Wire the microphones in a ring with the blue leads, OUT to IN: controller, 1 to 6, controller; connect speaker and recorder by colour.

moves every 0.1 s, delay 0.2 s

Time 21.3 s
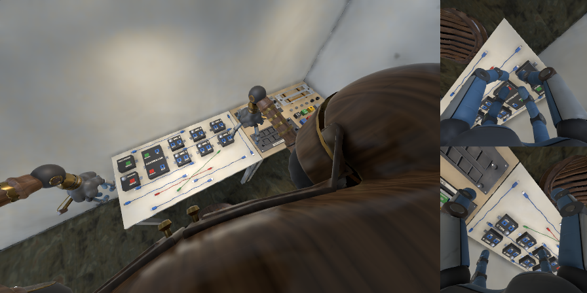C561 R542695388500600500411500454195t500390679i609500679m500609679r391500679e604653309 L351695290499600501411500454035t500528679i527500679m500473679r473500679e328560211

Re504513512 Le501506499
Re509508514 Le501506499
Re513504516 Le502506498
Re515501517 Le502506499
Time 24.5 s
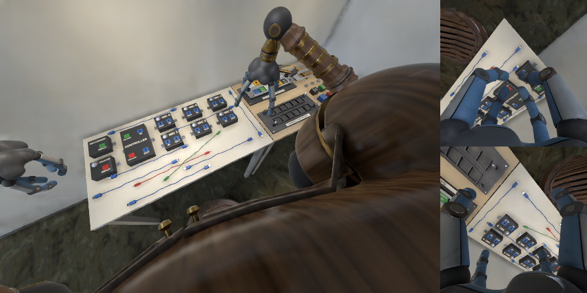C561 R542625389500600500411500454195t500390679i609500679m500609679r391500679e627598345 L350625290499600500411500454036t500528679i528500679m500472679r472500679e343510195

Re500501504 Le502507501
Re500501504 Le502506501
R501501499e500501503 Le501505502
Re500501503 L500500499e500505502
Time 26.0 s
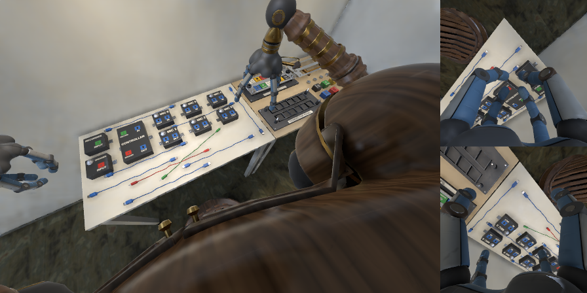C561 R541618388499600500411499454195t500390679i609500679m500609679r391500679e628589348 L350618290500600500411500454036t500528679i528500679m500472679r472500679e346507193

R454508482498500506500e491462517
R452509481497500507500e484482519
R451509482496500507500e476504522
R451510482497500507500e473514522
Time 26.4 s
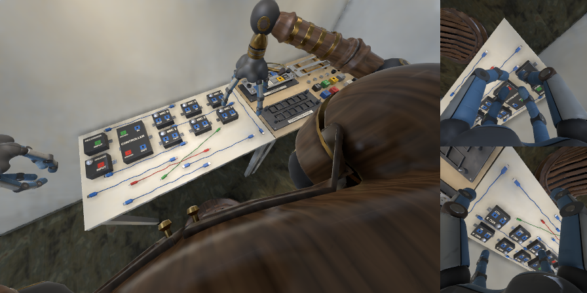C561 R524621382494600497411493454195t500390679i609500679m500609679r391500679e626574354 L350618290500600500411500454036t500528679i528500679m500472679r472500679e346507193

R451510482497500507500e471519521
R451510481497500507500e469519520
R451510481497500507500e467518519
R451510481497499507500e466518518
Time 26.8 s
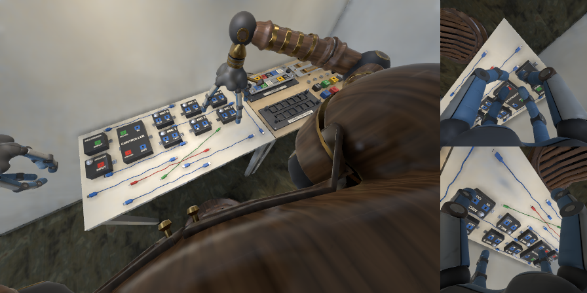C561 R502626374485599492412483455195t500390679i609500679m500609679r391500679e614577363 L351618290500600500411500454036t500528679i528500679m500472679r472500679e346507193

R451509482497499507500e462526516
R451509482497500507500e462530513
R452510482498500507500
R452510482498500507500
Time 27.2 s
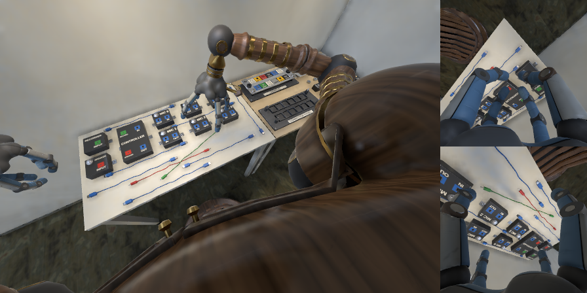C561 R483630367477597488414474455195t500390679i609500679m500609679r391500679e599585371 L351618290500600500411500454036t500528679i528500679m500472679r472500679e346507193

R452510482497500507500
R452510482497500507500e463516507
R452510482498500506500
R452510482498501506500
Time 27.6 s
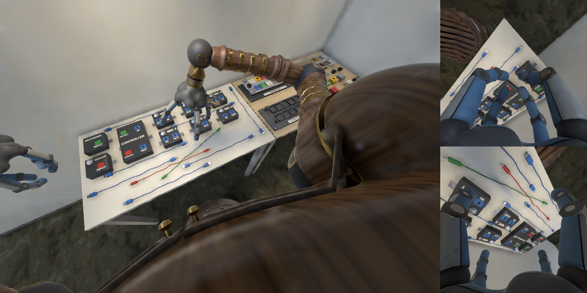C561 R461634359469594483417465457195t500390679i609500679m500609679r391500679e582595376 L351618290500600500411500454036t500528679i528500679m500472679r472500679e346507193

R452510482497501507500
R453510483497500507500e465517500
R457512485498500507500e468515498
R464514487498500506500e474516496
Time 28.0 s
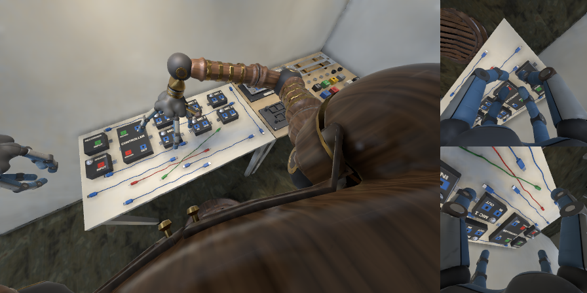C561 R436639350460589479421455459195t500390679i609500679m500609679r391500679e565602378 L351618290500600500411500454036t500528679i528500679m500472679r472500679e347507193

R477517491
R489519496500501503500
R497514498
R501507500
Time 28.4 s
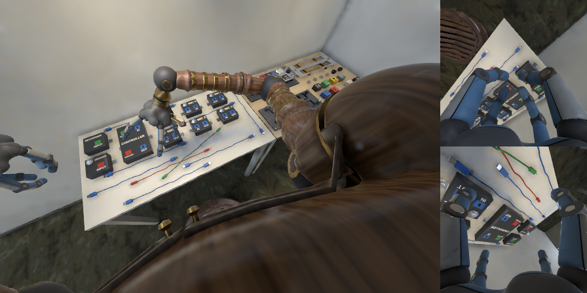C561 R420646345455586475424448461195t500390679i609500679m500609679r391500679e553607377 L351618290500600500411500454036t500528679i528500679m500472679r472500679e347507193

R502503500
hold
hold
hold
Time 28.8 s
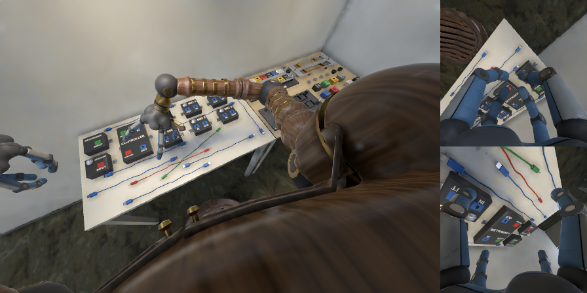C561 R418650344453585476425447461195t500390679i609500679m500609679r391500679e553611375 L351618290500600501411500454036t500528679i528500679m500472679r472500679e347507193

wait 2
R501499500
L502499500
hold
L501499500
L501499500
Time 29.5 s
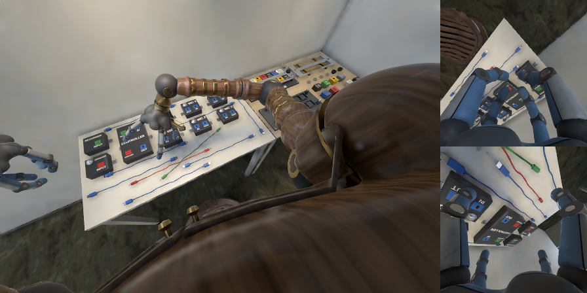C561 R418650344453585476425447461195t500390679i609500679m500609679r391500679e553611375 L351618290500600501411500454036t500528679i528500679m500472679r472500679e347507193

hold
R502502500
R502508499
R502517499
R502525499
R502528498500499500500e502512493
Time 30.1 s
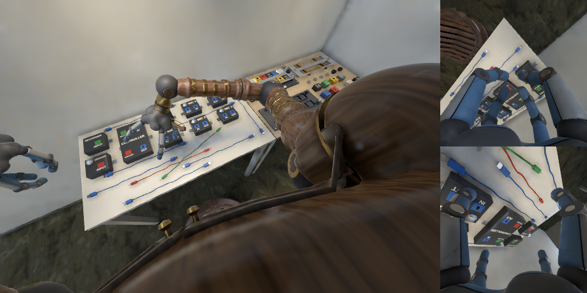C561 R419651344453585476425447461195t500390679i609500679m500609679r391500679e553612375 L351618290500600501411500454036t500528679i528500679m500472679r472500679e347507193

R503527498e502510494
R503521500
R503514500
R506508500
